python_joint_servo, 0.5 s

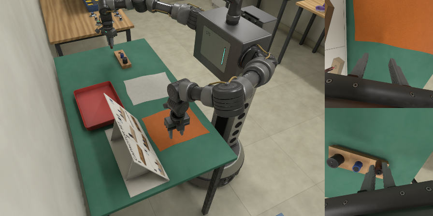R joints 103 60 -126 43 -78 22 46, 481 -711 122, -1 0 -100, 47 -88 0, 17. L joints 106 29 -119 116 -66 4 79, 472 214 107, 0 0 -100, -100 9 0, 48. Torso joints 704. Base. Camera 877 828 1032, -33 -62 -71, -88 47 0
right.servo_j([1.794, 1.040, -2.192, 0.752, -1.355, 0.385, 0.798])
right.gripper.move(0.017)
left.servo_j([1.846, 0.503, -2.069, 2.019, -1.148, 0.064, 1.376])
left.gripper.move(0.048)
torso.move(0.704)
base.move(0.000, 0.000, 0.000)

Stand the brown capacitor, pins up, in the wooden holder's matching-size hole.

right.servo_j([1.790, 1.036, -2.194, 0.743, -1.353, 0.390, 0.796])
right.gripper.move(0.000)
left.servo_j([1.844, 0.501, -2.069, 2.014, -1.148, 0.065, 1.372])
base.move(0.003, 0.000, -0.005)
